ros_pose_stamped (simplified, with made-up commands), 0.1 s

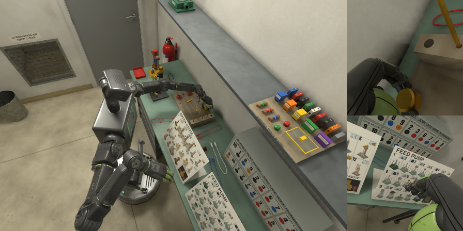R 305 -314 1205, -1 0 -100, 100 0 -1, 96, tips 15 -12 123, 21 106 124, 4 106 125, -13 107 122, -28 104 102. L 640 431 860, -1 1 -100, -98 19 1, 33, tips 15 -23 124, 23 -71 125, 6 -70 125, -10 -41 61, -21 -39 55. Base. Camera 359 -625 2114, 0 60 -80, 100 6 4
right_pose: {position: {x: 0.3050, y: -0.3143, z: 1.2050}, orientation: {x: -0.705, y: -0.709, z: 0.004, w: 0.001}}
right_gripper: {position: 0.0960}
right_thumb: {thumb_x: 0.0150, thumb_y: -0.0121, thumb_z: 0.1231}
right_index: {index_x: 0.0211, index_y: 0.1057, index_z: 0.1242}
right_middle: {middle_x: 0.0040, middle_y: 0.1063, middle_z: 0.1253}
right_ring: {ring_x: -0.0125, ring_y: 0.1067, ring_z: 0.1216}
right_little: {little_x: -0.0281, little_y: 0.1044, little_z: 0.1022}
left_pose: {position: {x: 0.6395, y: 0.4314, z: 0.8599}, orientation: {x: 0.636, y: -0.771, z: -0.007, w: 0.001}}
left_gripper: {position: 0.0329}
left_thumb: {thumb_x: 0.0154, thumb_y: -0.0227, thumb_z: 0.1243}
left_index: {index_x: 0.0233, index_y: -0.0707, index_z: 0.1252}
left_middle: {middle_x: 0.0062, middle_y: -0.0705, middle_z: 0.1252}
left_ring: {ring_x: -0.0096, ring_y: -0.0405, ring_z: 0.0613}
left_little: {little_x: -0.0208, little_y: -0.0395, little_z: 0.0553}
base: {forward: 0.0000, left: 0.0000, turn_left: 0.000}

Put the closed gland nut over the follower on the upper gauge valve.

right_pose: {position: {x: 0.3048, y: -0.3145, z: 1.2049}, orientation: {x: -0.705, y: -0.709, z: 0.004, w: 0.001}}
right_thumb: {thumb_x: 0.0149, thumb_y: -0.0120, thumb_z: 0.1231}
left_pose: {position: {x: 0.6398, y: 0.4311, z: 0.8796}, orientation: {x: 0.636, y: -0.771, z: -0.007, w: 0.001}}
left_gripper: {position: 0.0182}
left_thumb: {thumb_x: 0.0170, thumb_y: -0.0402, thumb_z: 0.1199}
left_index: {index_x: 0.0223, index_y: -0.0612, index_z: 0.1233}
left_middle: {middle_x: 0.0060, middle_y: -0.0608, middle_z: 0.1223}
left_ring: {ring_x: -0.0096, ring_y: -0.0405, ring_z: 0.0583}
left_little: {little_x: -0.0208, little_y: -0.0394, little_z: 0.0541}
